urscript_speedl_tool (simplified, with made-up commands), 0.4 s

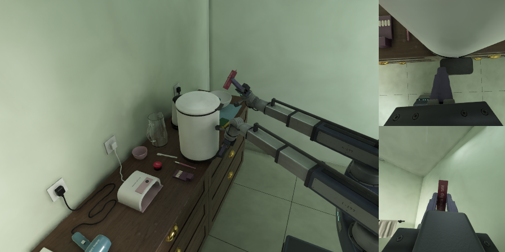R 198 546 1225, -61 -75 -23, -43 7 90, 22. L 134 949 1089, -31 94 14, 43 1 90, 0. Camera 1020, -3 57 82, 100 5 0

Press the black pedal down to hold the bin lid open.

right: speedl(in_tool([0.074, 0.096, -0.013, 0.04, 0.20, -0.16]), a=5)
right: rq_move(194)
left: speedl(in_tool([0.006, 0.089, 0.011, -0.04, -0.12, 0.07]), a=5)
left: rq_move(255)
